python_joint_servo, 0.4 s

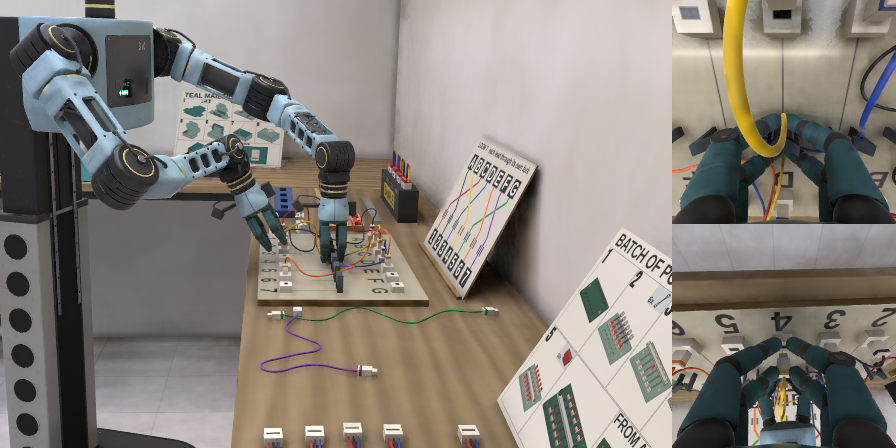R joints 41 17 -79 105 19 -79 -26, 423 50 63, 45 20 -87, -31 95 6, 3, tips 19 -10 131, 19 10 131, -19 13 132, -19 -13 132. L joints 69 15 -93 59 76 -72 -27, 544 90 30, 0 0 -100, -30 96 0, 1, tips 18 7 130, 19 -10 130, -19 -9 129, -19 8 129. Torso joints 760. Base. Camera 917 -1540 509, -21 95 -24, 97 23 3
right.servo_j([0.714, 0.303, -1.377, 1.824, 0.328, -1.372, -0.453])
right.gripper.move(0.003)
right.move_thumb(0.019, -0.010, 0.131)
right.move_index(0.019, 0.010, 0.131)
right.move_middle(-0.019, 0.013, 0.132)
right.move_ring(-0.019, -0.013, 0.132)
left.servo_j([1.198, 0.261, -1.617, 1.021, 1.328, -1.261, -0.464])
left.gripper.move(0.001)
left.move_thumb(0.018, 0.007, 0.130)
left.move_index(0.019, -0.010, 0.130)
left.move_middle(-0.019, -0.009, 0.129)
left.move_ring(-0.019, 0.008, 0.129)
torso.move(0.760)
base.move(0.000, 0.000, 0.000)

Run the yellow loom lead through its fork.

right.servo_j([0.710, 0.304, -1.380, 1.817, 0.322, -1.362, -0.452])
right.move_middle(-0.019, -0.024, 0.107)
right.move_ring(-0.019, 0.024, 0.107)
left.servo_j([1.207, 0.301, -1.612, 1.078, 1.325, -1.273, -0.449])
left.gripper.move(0.000)
left.move_thumb(0.019, 0.003, 0.129)
left.move_index(0.019, -0.001, 0.126)
left.move_middle(-0.019, -0.001, 0.126)
left.move_ring(-0.019, 0.001, 0.127)
